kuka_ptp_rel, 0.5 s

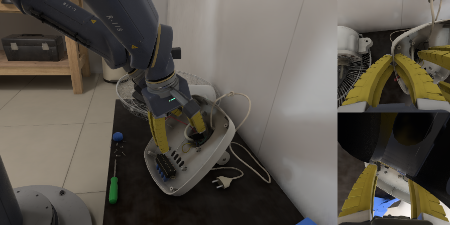R joints 40 7 -100 52 41 -45 -19, 534 -12 120, 33 12 -94, 88 33 35, 81. L joints 4 -6 -17 61 -34 -33 61, 552 93 147, 71 6 -70, 9 -100 1, 0. Camera 449 -473 432, 10 88 -46, 99 -8 5

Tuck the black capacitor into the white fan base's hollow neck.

R: PTP_REL {A1 -0.96, A2 2.58, A3 0.58, A4 5.63, A5 -1.78, A6 -3.63, A7 3.57}
R: GRIP(80.3)
